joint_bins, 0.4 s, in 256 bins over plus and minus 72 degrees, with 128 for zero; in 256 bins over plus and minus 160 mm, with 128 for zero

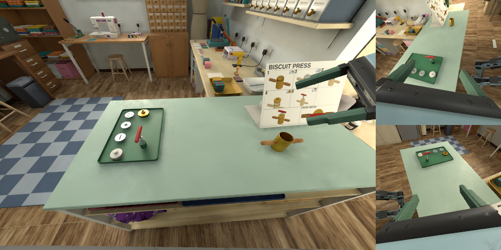R joints 78 63 -10 117 -69 86 -35, 453 -272 304, 31 72 -62, 95 -20 24, 101. L joints 24 65 56 124 125 -92 132, 341 371 315, 42 -73 -53, -90 -23 -38, 110. Torso joints 368. Base. Camera 209 1 471, 70 1 -71, 1 -100 0

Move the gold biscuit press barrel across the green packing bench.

88 141 147 127 121 115 129 208 128 128 128 128 128 128 128 255 128 128 128 128
